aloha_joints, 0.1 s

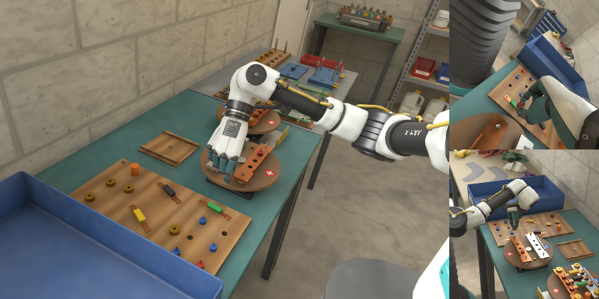R joints 11 58 102 97 -97 -71, 375 -380 99, 0 0 -100, 1 100 0, 4, tips 15 33 124, 16 59 125, 6 45 63, -10 42 56, -22 42 51. Torso joints 396. Base. Camera 252 235 598, 19 -81 -56, -95 -30 12
[0.198, 1.008, 1.777, 1.686, -1.693, -1.245, 0.04, 0.015, 0.033, 0.124, 0.016, 0.059, 0.125, 0.006, 0.045, 0.063, -0.010, 0.042, 0.056, -0.022, 0.042, 0.051, 0.396, 0.000, 0.000, 0.000]

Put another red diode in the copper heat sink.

[0.189, 1.124, 1.668, 1.793, -1.716, -1.404, 0.00, 0.017, 0.051, 0.118, 0.019, 0.040, 0.118, 0.006, 0.044, 0.063, -0.010, 0.042, 0.056, -0.021, 0.041, 0.051, 0.396, 0.000, 0.000, 0.000]
